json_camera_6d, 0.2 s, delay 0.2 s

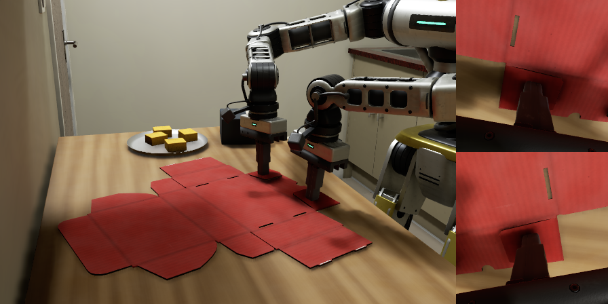R 80 39 1082, 3 97 25, -56 -20 81, 0. L 169 82 956, -6 92 39, -56 -36 75, 0. Base. Camera 405, 1 -95 -32
{"right": {"position": [0.080, 0.039, 1.082], "rotation": [-0.830, 0.162, -0.533, -0.556, -0.196, 0.807], "gripper": 0.000}, "left": {"position": [0.169, 0.082, 0.956], "rotation": [-0.828, 0.167, -0.535, -0.557, -0.355, 0.751], "gripper": 0.000}, "base": [0.000, 0.000, 0.000]}

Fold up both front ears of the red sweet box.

{"right": {"position": [0.153, 0.044, 1.082], "rotation": [-0.870, 0.155, -0.468, -0.491, -0.200, 0.848], "gripper": 0.000}, "left": {"position": [0.230, 0.090, 0.951], "rotation": [-0.872, 0.153, -0.464, -0.486, -0.370, 0.792], "gripper": 0.000}, "base": [0.000, 0.000, 0.000]}
